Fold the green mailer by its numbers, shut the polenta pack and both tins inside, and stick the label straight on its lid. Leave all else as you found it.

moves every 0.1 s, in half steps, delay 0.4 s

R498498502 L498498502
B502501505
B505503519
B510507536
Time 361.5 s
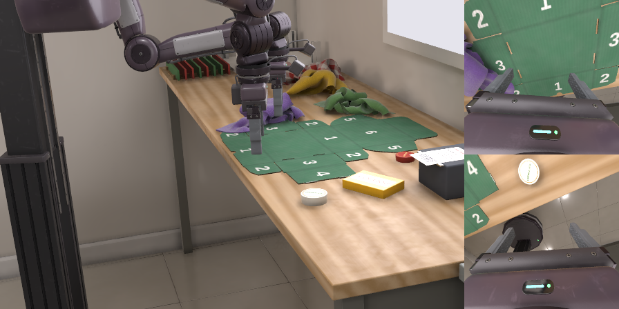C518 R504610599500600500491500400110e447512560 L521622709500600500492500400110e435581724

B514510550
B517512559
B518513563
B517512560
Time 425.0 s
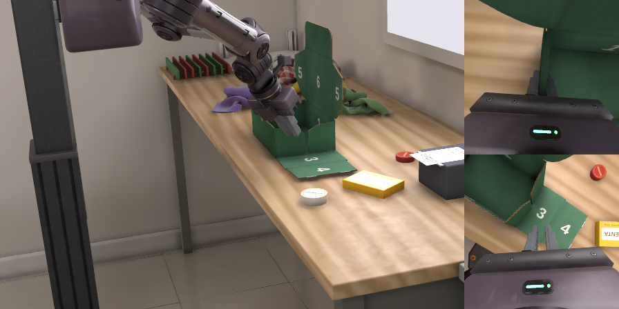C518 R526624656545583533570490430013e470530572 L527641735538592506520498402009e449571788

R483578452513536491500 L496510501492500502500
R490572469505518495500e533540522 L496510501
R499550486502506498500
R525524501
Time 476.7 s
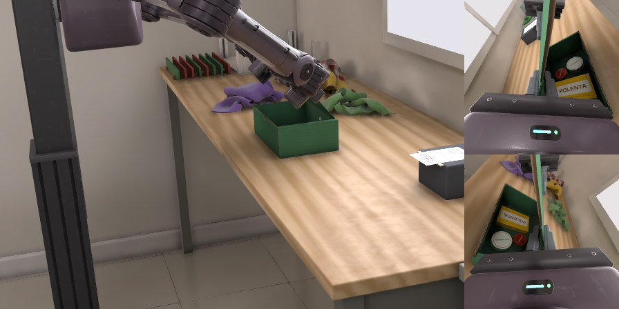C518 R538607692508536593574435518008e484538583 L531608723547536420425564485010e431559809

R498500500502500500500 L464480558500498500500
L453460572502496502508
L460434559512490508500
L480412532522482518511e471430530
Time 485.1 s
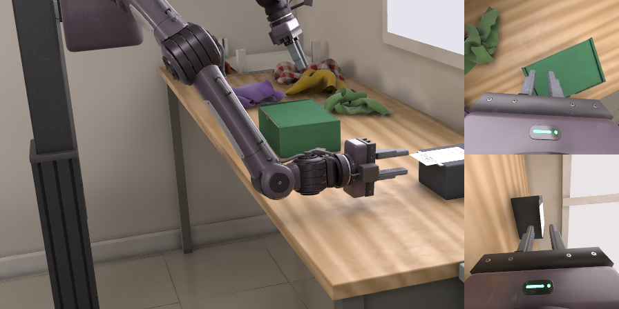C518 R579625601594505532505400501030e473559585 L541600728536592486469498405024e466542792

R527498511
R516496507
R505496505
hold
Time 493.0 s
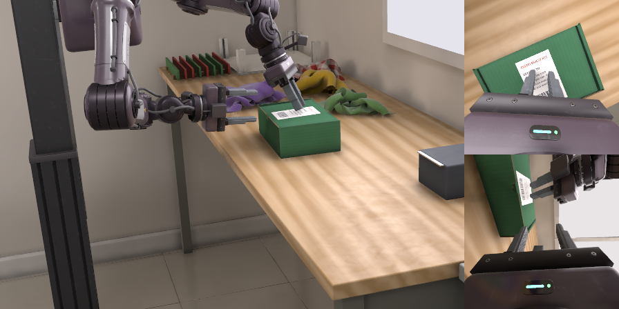C518 R506611681595510528510401502060e432582592 L534623707540590487469500405024e468554781

L469480496
R496498501 L458482494
L451500491
L466518494
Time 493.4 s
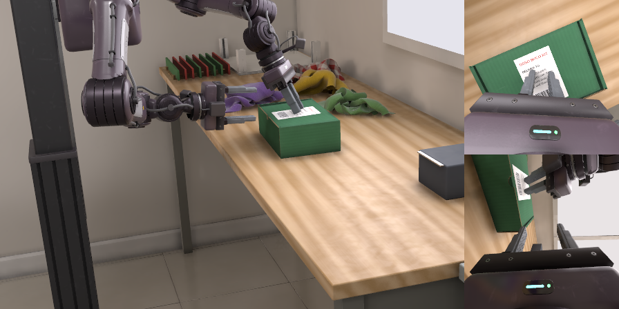C518 R506610679596510528510401502060e432580590 L533623707541590487469500405024e468554781

L488526500
L498520500
L498506502500500502504e504496499
L496468513e506480509
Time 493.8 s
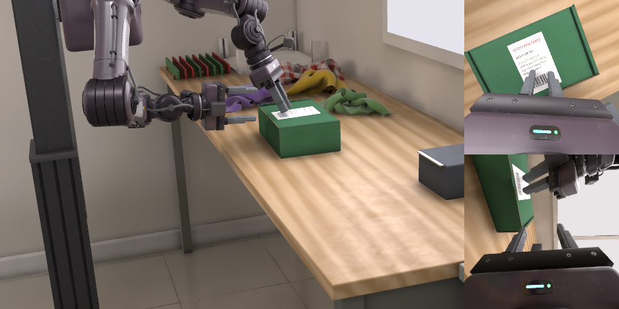C518 R506609679596510528510401502060e432580590 L525622705541590487469500405024e466555783

L491428528500500502521e503468524
L488422563
L484446595500500500521
L485462611
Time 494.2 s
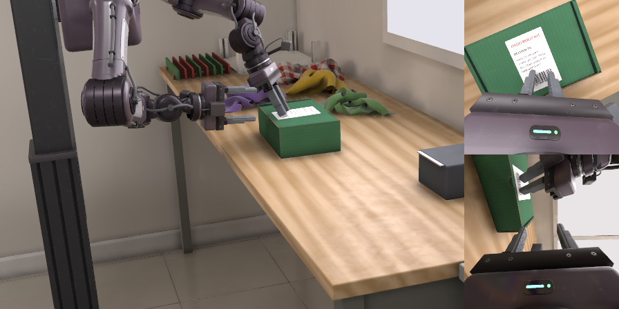C518 R506610679596510527510401502060e432580590 L525623706540591487469500405024e466556783

L486470609500500500511
L490478583
L494484552
L496492523
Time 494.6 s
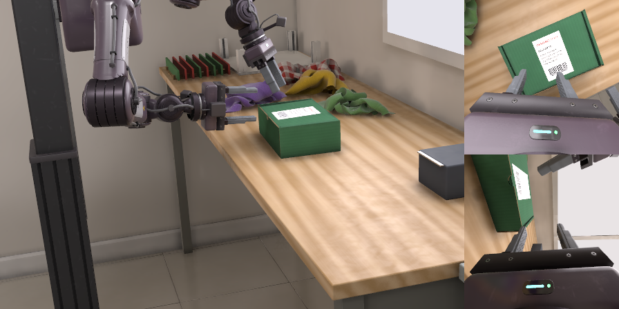C518 R506609679596510528510401502060e432580590 L523610721540591487469500405064e462549793

hold
hold
hold
hold
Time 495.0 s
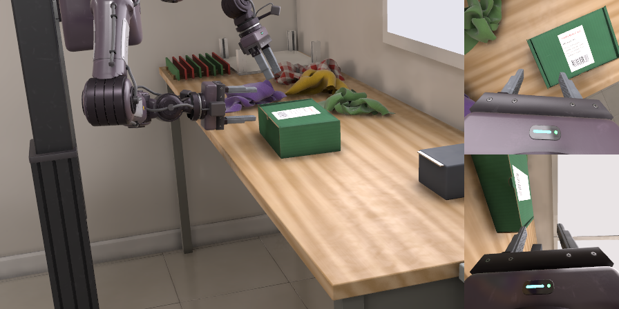C518 R506609679596510528510401502060e432580590 L521605738540591487469500405070e450545806

hold
hold
L500498498
hold
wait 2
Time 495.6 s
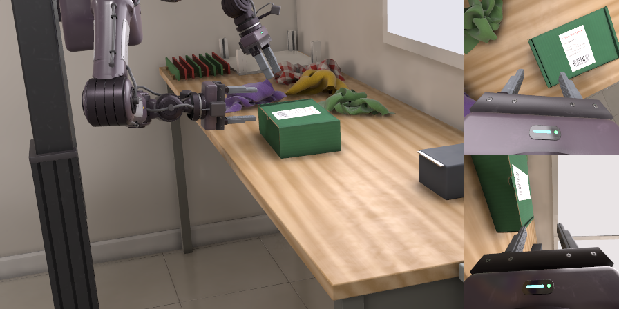C518 R506609679596510527510401502060e432580590 L521605738540591487469500405070e450545806

L493506548500490502507
L490514598499478504513e450486534
L488516616499474506500e442484538
L488516616499474506520e447484531
L489516612499474506500e452484526
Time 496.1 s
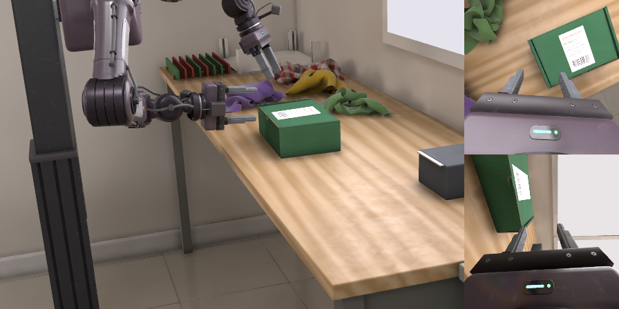C518 R506609679596510527510401502060e432580590 L521605738540591487469500405070e450545806

L491518610501474506512
L491522610501474506500
L489526610500474508506
L488532606499474506500
